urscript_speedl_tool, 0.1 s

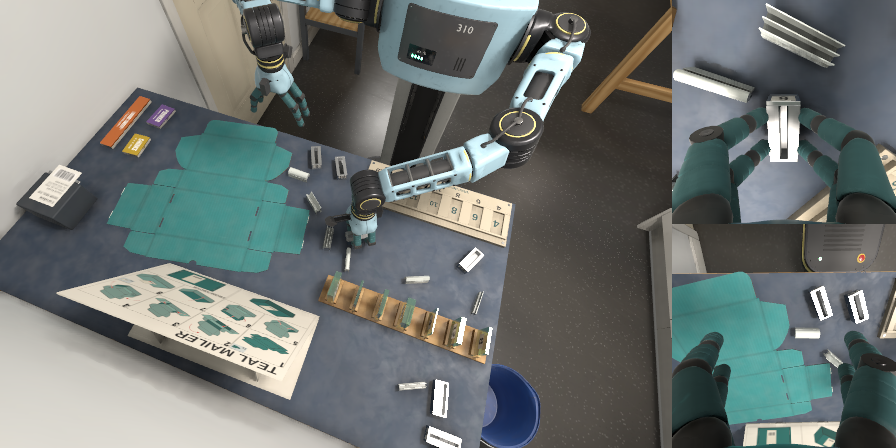R -133 629 628, 0 100 0, 94 0 -35, 112, tips 19 -66 131, 19 66 131, -19 66 131, -19 -66 131. L 76 805 358, 0 100 -1, -23 1 97, 25, tips 19 20 130, 19 -21 131, -19 -20 131, -19 21 130. Base. Camera 830, 2 90 43, 100 -2 0

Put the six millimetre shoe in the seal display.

speedl(in_tool([0.000, 0.000, 0.000, 0.00, 0.00, 0.00]), a=5) # right
rq_move(0) # right
set_thumb([0.000, 0.000, 0.000]) # right
set_index([0.000, 0.000, 0.000]) # right
set_middle([0.000, 0.000, 0.000]) # right
set_ring([0.000, 0.000, 0.000]) # right
speedl(in_tool([-0.007, -0.009, -0.086, 0.00, 0.00, 0.00]), a=5) # left
rq_move(234) # left
set_thumb([0.000, 0.000, 0.000]) # left
set_index([0.000, 0.000, 0.000]) # left
set_middle([0.000, 0.000, 0.000]) # left
set_ring([0.000, 0.000, 0.000]) # left
set_base([0.000, 0.000, 0.00])
